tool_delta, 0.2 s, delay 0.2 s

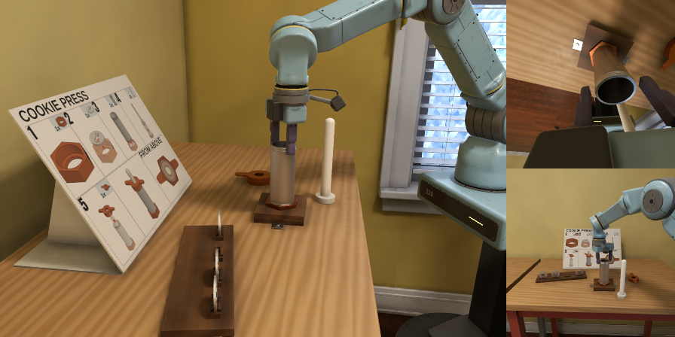R 71 242 824, 0 100 1, -36 -1 93, 64. Base. Camera 1256, 0 33 95, 100 0 0

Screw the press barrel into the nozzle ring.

R475513500500500396500 B500500500
